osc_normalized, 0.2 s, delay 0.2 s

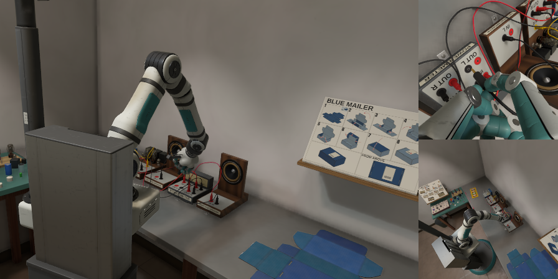R 611 8 175, 43 48 -77, 90 -23 36, 22, tips 0 24 110, 7 -4 143, -16 -19 81, -6 6 142, -15 -5 147. Base. Camera -720 -542 787, 91 29 -30, 33 -94 9

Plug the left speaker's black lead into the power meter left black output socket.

[0.077, 0.019, -0.126, -0.096, -0.048, -0.130, 0.76, 0.000, 0.000, 0.000, 0.000, 0.000, 0.000, 0.000, 0.000, 0.000, 0.000, 0.000, 0.000, 0.000, 0.000, 0.000, 0.000, 0.000, 0.000]
